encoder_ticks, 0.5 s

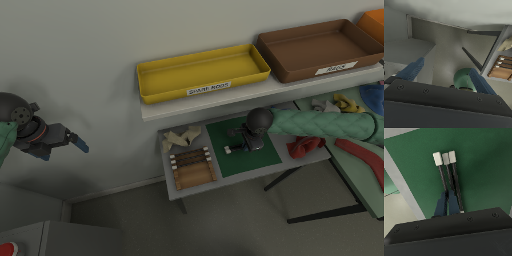R joints 87 37 -87 111 88 -92 -18, 705 -71 30, 0 0 -100, 100 3 0, 6. L joints 129 69 -118 96 104 -98 25, 728 562 239, 0 0 -100, 0 -100 0, 110. Torso joints 456. Base. Camera 417 211 748, 52 -9 -85, -21 -98 -3
3043,2474,1057,3316,3049,1004,1848,6,3520,2831,710,3142,3233,936,2332,110,456,0,0,2048

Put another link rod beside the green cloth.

3038,2478,1055,3318,3043,1008,1845,0,3520,2831,710,3142,3233,936,2332,110,456,0,0,2048
